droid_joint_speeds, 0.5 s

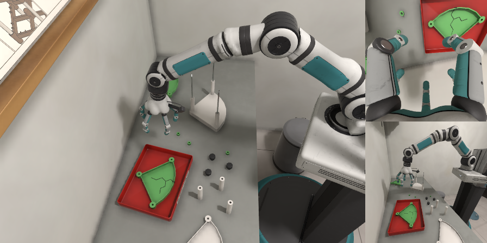R joints -18 49 73 1 52 -25, 711 218 246, 10 5 -99, 74 67 11, 117, tips 0 -70 147, 62 -20 147, 38 52 147, -38 52 147, -62 -20 147. Torso joints 706. Base. Camera 233 787 1110, 34 -54 -77, -88 -48 -5

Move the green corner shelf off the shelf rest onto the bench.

[0.40, -0.11, -0.06, 0.13, -0.01, -1.36, 0.50, 0.000, 0.028, 0.000, -0.032, 0.011, 0.000, -0.021, -0.029, 0.000, 0.020, -0.029, 0.000, 0.033, 0.010, 0.000, 0.000, 0.000, 0.000, 0.000]
